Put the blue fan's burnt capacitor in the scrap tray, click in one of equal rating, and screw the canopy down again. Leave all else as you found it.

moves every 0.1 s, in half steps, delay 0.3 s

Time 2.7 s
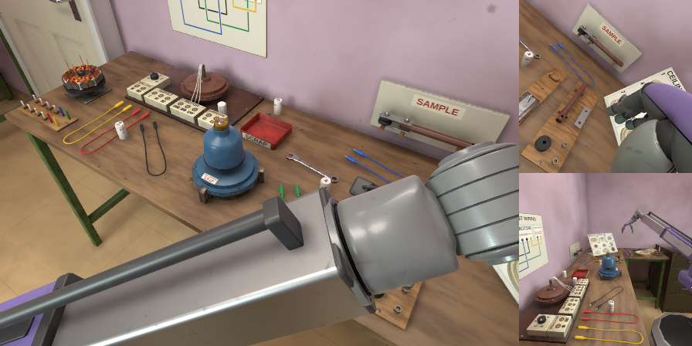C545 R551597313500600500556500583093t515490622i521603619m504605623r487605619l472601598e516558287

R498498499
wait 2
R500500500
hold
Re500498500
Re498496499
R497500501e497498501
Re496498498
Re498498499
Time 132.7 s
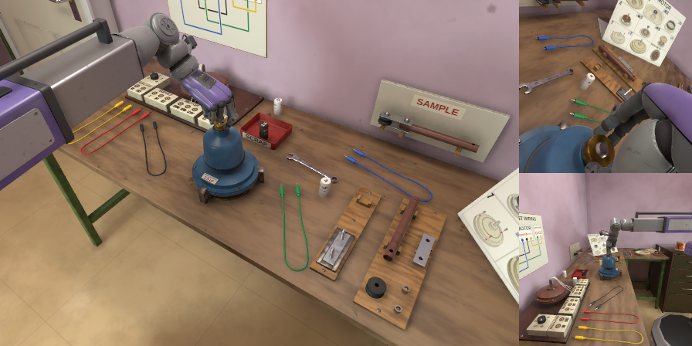C545 R474625419502600503582500443025t513527621i524567623m506567622r492528564l483531556e438575408

R498498495499558502500
Rt515527490i497485496
R501498498t516527489m499486494
R501498498501502503500
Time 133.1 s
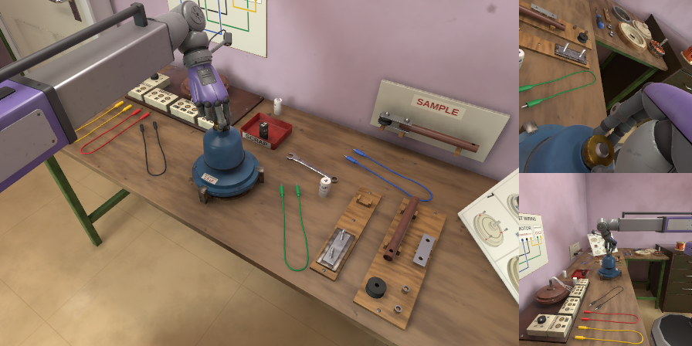C545 R474625419502600502534501406023t507528621i525566623m507566622r492529564l483531556e449575420

Rt518528488i497484495
hold
Rt515521493i497488497m499490496r500500499
R503498499501498498500t505507498i498496499m500497499
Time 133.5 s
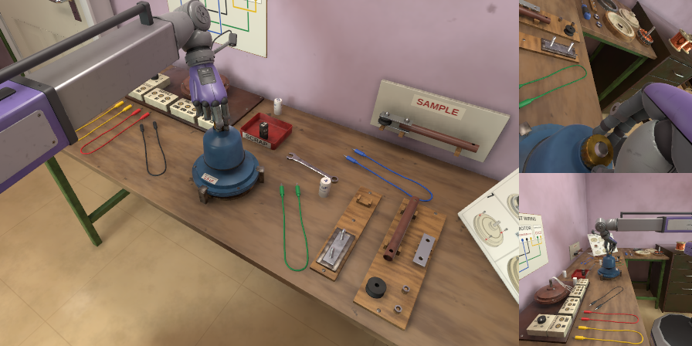C545 R474625419501600502531501405023t508528621i525566623m506566622r492529564l483531556e450575421

R503498499501494498500t499500500i499500500m500501500r499500500l500500499
R503498499500488500500t499499500i500501500r499500500l499500500
R501496498500482500500t500499500m500501500r499500500l500500501
R501488498500474500500t501499500i500501500m500501500r501500500l501500501
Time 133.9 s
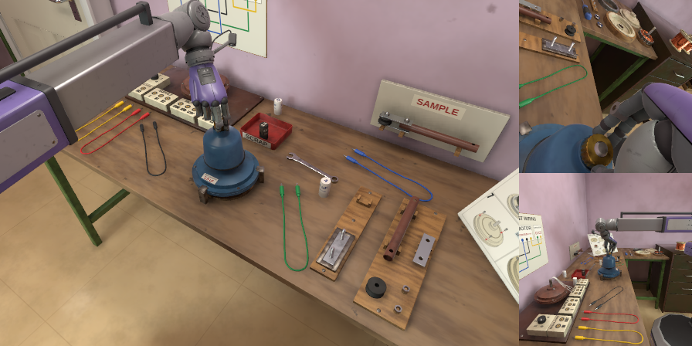C545 R474625419502600502533501406025t507527621i525567623m506567622r492529564l483531556e449575420

R501476498497466501500t501497500i500503500m500503500r501500500l501500500
R498464495497456501500t503493500i499506500m501507500r500500503l500500502
R494456489497448501500t505491501i499509500m501511500r499501507l500499506
R484450473497444501500t506490501i499511500m500512500r499501506l500500510
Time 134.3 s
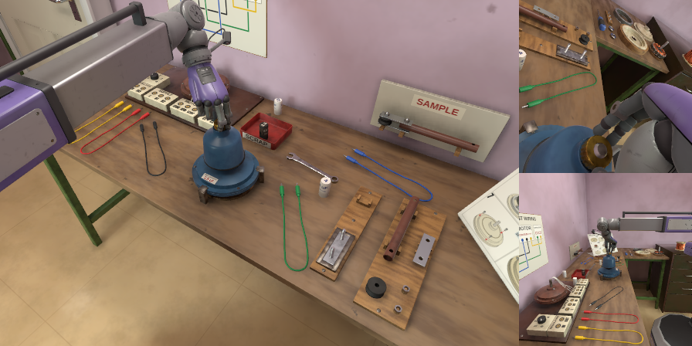C545 R474623419501600501550500413029t507525621i525569623m506569623r492529565l483531556e446573418

R473450457500442500500t505490501i499512500m500511500
R466450448500444500500t503489500i500512500m500511500r500501503l500502507
R465452447500446500500t502488500i500511499m500511500r500501503l500501505
R470460456500454500500t501488500i500511498m500512500r500501503l500502505
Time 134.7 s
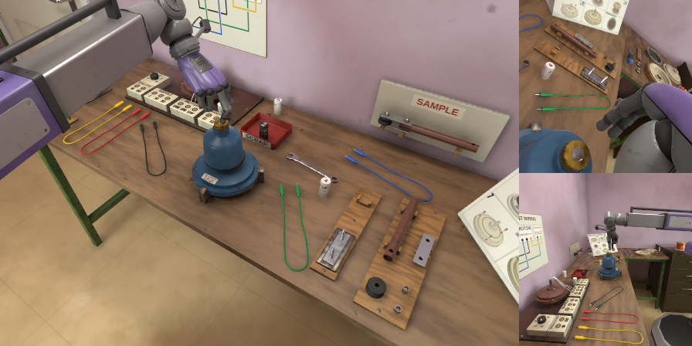C545 R471614415500600500579500439052t513514622i524581623m506582623r491530572l482531564e436565406

R476470465500466500500t501488500i500510498m500511500r500501503l500501503
R487482479500482500500t500489500i500511497m500511500r500501503l500501502
Rt500490500i500509498m500509500l500500502
hold
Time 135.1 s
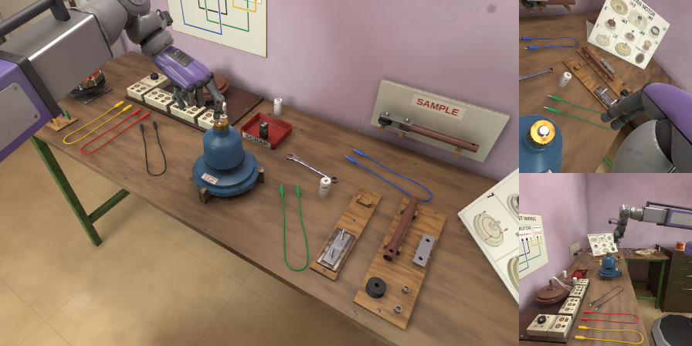C545 R465606406500600500595500468080t515500622i524595622m506596623r492531576l482532569e427559389

Rm500503500
hold
hold
hold
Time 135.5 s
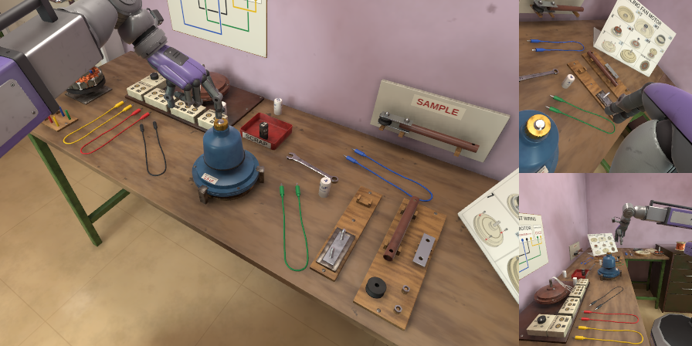C545 R464605405500600500596500470093t515490622i524603619m506604623r492532578l481532571e426558387

hold
hold
hold
hold
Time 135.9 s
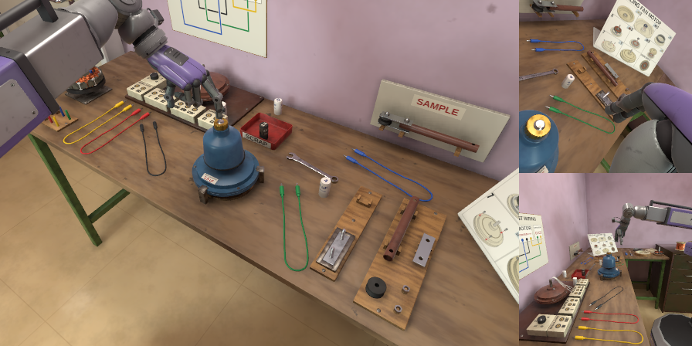C545 R464605405500600500595500470093t515490622i524603619m506605623r492532578l481532571e426558387

hold
hold
hold
hold
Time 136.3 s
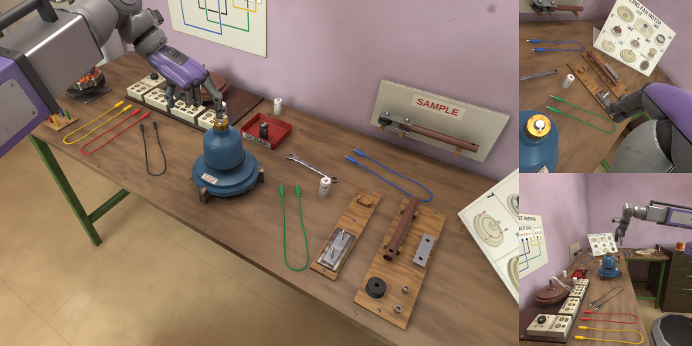C545 R464605405500600500595500470093t515490622i524603619m506605623r492532578l481532571e426558387

done
